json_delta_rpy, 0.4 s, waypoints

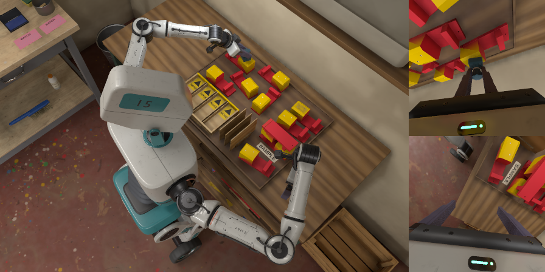R 419 -338 195, 0 0 -100, 87 50 0, 128. L 678 290 122, 64 -13 -76, 20 98 0, 28. Base. Camera -70 -528 1458, 23 38 -90, 84 -54 -2

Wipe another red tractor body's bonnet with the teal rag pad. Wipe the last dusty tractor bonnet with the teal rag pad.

{"right": {"position": {"x": 1.1, "y": -2.2, "z": -1.4}, "rotation": {"roll": 0.1, "pitch": 0.1, "yaw": 0.0}}, "left": {"position": {"x": 3.8, "y": -23.8, "z": 68.0}, "rotation": {"roll": 0.3, "pitch": 0.1, "yaw": -0.1}, "grip": 0.19}, "base": {"forward": 0.1, "left": -0.1, "turn_left": 0.0}}
